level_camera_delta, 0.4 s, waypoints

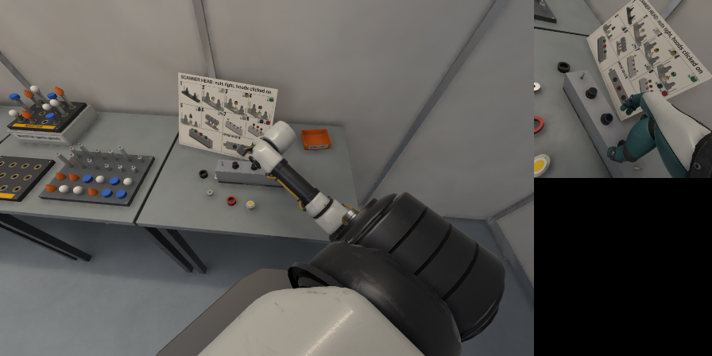R -21 600 529, -1 100 -1, -38 0 92, 72, tips 15 3 124, 24 90 125, 6 91 125, -10 40 66, -22 39 59. Base. Head -41 53. Camera 1539, 0 80 60, 100 0 0

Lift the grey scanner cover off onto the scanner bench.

R472538505500555499501t500500500i500500500r500500500l500500500 B500500500
